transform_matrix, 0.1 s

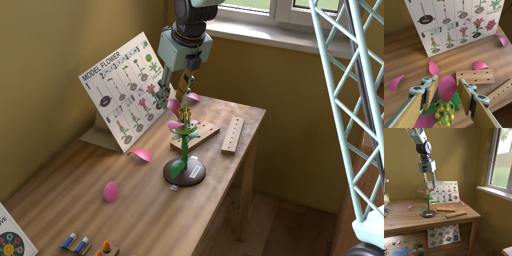R 668 -465 256, 28 -18 -94, -53 -85 0, 51. Base. Camera 181 591 943, 31 -77 -57, -93 -38 1
matrix: 0.800 -0.529 0.283 0.668 -0.497 -0.849 -0.180 -0.465 0.336 0.003 -0.942 0.256; gripper: 0.051
base: 0.000 0.000 0.000

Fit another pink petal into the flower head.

matrix: 0.799 -0.531 0.282 0.668 -0.500 -0.848 -0.179 -0.464 0.334 0.002 -0.943 0.263
